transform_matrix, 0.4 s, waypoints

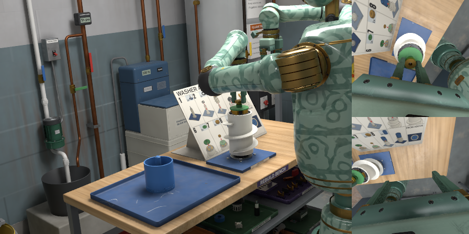R 425 -331 318, 0 0 -100, 0 -100 0, 110. L 436 -85 239, -1 0 -100, -100 -4 1, 28. Base. Camera -400 1300 613, 62 -75 -25, -78 -62 -8
right matrix: 1.000 0.000 -0.001 0.425 0.000 -1.000 0.001 -0.331 -0.001 -0.001 -1.000 0.318; gripper: 0.110
left matrix: 0.041 -0.999 -0.007 0.436 -0.999 -0.042 0.003 -0.085 -0.004 0.007 -1.000 0.239; gripper: 0.028
base: 0.000 0.000 0.000

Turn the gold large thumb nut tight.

right matrix: 1.000 0.000 -0.001 0.426 0.000 -1.000 0.000 -0.331 -0.001 0.000 -1.000 0.318
left matrix: -0.025 -1.000 -0.001 0.439 -1.000 0.025 0.007 -0.083 -0.007 0.001 -1.000 0.239; gripper: 0.043
base: 0.000 0.000 0.001
